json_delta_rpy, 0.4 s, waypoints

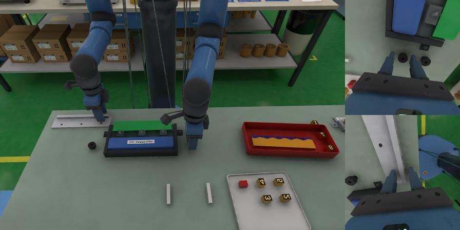R 334 -210 19, 0 -1 -100, -100 -3 0, 34. L 461 130 26, 0 0 -100, -100 -2 0, 42. Base. Camera 889 68 631, -67 0 -74, 0 100 0

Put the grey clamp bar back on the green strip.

{"right": {"position": {"x": 0.3, "y": -0.1, "z": -0.3}, "grip": 0.00}, "left": {"position": {"x": -0.4, "y": -0.8, "z": -0.3}, "rotation": {"roll": -0.3, "pitch": 0.2, "yaw": 0.0}, "grip": 0.02}}
